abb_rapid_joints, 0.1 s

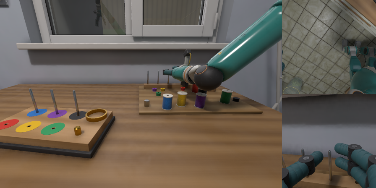R joints 78 93 -97 117 -29 -75 -135, 570 -486 99, 92 -37 -8, -37 -93 1, 16, tips 0 -17 145, 12 16 147, -12 16 147. L joints 29 143 21 77 -40 115 -74, 369 379 480, 0 0 -100, 0 -100 0, 126, tips 0 75 145, 12 -74 147, -12 -74 147. Torso joints 387. Base. Head -34 20. Camera 173 -52 193, 78 -53 -34, -56 -83 0
T_ROB_R: MoveAbsJ [78.5,93.5,-97.2,117.1,-28.5,-74.7,-134.9], vmax, fine, tool0;
T_ROB_R: g_MoveTo 16.1;
T_ROB_R: Set_thumb [0.0,-17.1,145.2];
T_ROB_R: Set_index [11.5,16.1,146.8];
T_ROB_R: Set_middle [-11.5,16.2,146.9];
T_ROB_L: MoveAbsJ [29.0,142.6,20.5,77.0,-39.7,114.9,-73.9], vmax, fine, tool0;
T_ROB_L: g_MoveTo 126.1;
T_ROB_L: Set_thumb [0.0,75.1,145.4];
T_ROB_L: Set_index [11.5,-74.1,146.5];
T_ROB_L: Set_middle [-11.5,-74.1,146.5];
Set_torso [387.5];
Set_base [0.0,0.0,0.0];
Set_head [-34.0,19.9];

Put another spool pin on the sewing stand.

T_ROB_R: MoveAbsJ [78.0,91.4,-97.0,113.1,-28.8,-73.2,-133.8], vmax, fine, tool0;
T_ROB_R: Set_thumb [0.0,-16.7,145.1];
T_ROB_R: Set_middle [-11.5,16.2,147.0];
Set_base [0.0,-0.1,0.0];
Set_head [-33.9,19.9];
